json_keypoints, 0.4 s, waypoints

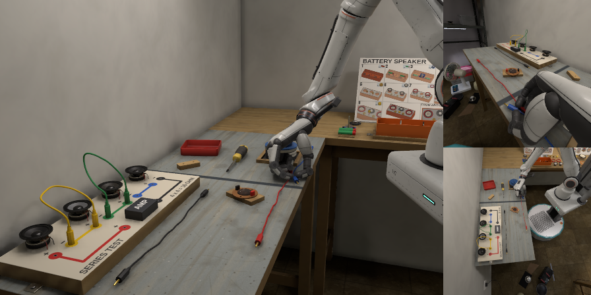R 399 -204 799, -6 51 -86, 97 22 7, 0, tips 25 50 154, 26 79 156, 9 62 104, -14 57 93, -31 55 84. Base. Camera 641 865 1232, -4 -96 -29, -100 4 -2
{"arm": {"points": [406.3, -264.6, 902.6, 389.8, -205.9, 798.8, 409.2, -201.4, 800.1], "thumb": [25.1, 49.9, 154.1], "index": [26.3, 79.3, 156.4], "middle": [8.8, 61.7, 103.7], "ring": [-13.8, 57.2, 92.8], "little": [-30.6, 55.2, 83.6]}, "base": [0.0, 0.0, 0.000]}

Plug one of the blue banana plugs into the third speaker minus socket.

{"arm": {"points": [406.3, -264.9, 910.2, 389.8, -206.0, 806.5, 409.2, -201.5, 807.9], "thumb": [25.0, 53.6, 153.4], "index": [26.8, 76.1, 155.3], "middle": [8.8, 61.7, 96.6], "ring": [-13.7, 56.8, 86.0], "little": [-29.2, 56.8, 77.7]}}
